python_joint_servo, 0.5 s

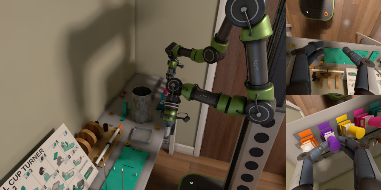R joints 34 8 75 -24 -76 -105, 428 -468 903, 6 26 -96, 24 93 26, 21, tips 0 -20 145, 12 18 146, -12 18 146. L joints -11 -26 120 -40 -100 -84, 293 250 993, 0 0 -100, 0 100 0, 47, tips 0 33 145, 12 -31 147, -12 -31 147. Torso joints 842. Base. Camera 157 1104 1751, 25 -81 -53, -95 -30 2
right.servo_j([0.595, 0.139, 1.307, -0.423, -1.323, -1.837])
right.gripper.move(0.021)
right.move_thumb(0.000, -0.020, 0.145)
right.move_index(0.012, 0.018, 0.146)
right.move_middle(-0.012, 0.018, 0.146)
left.servo_j([-0.193, -0.448, 2.089, -0.697, -1.749, -1.463])
left.gripper.move(0.047)
left.move_thumb(0.000, 0.033, 0.145)
left.move_index(0.012, -0.031, 0.147)
left.move_middle(-0.012, -0.031, 0.147)
torso.move(0.842)
base.move(0.000, 0.000, 0.000)

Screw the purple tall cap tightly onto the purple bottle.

right.servo_j([0.605, 0.163, 1.271, -0.261, -1.786, -0.664])
right.gripper.move(0.006)
right.move_thumb(0.000, -0.009, 0.142)
right.move_index(0.012, 0.009, 0.143)
right.move_middle(-0.012, 0.010, 0.144)
left.move_index(0.012, -0.032, 0.146)
left.move_middle(-0.012, -0.032, 0.146)
